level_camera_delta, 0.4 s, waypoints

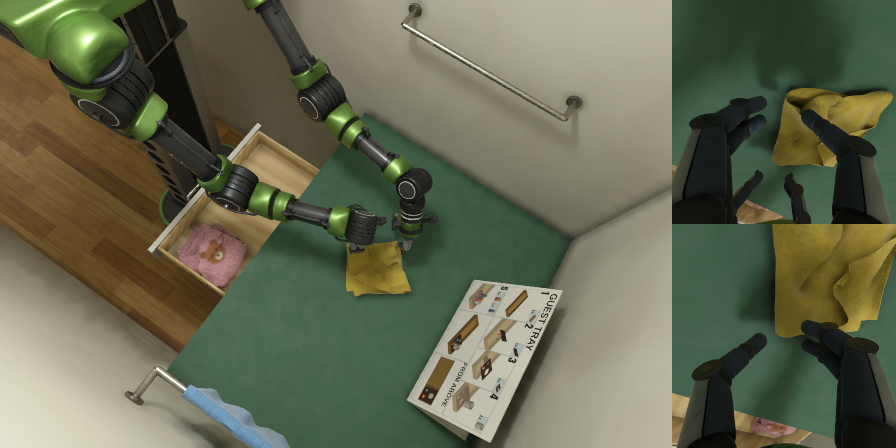R 168 1301 415, 8 99 -12, 13 -13 -98, 38, tips 0 -28 146, 12 27 147, -12 27 146. L 306 1294 426, 0 100 2, 13 2 -99, 38, tips 0 28 146, 12 -27 147, -12 -27 147. Base. Camera 2170, 8 94 33, 100 -9 0

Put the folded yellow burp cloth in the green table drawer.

R501505495501500500508t500496500i500504500m500504500 L499506494498500499507t500504500i500496500m500496500 B500500500
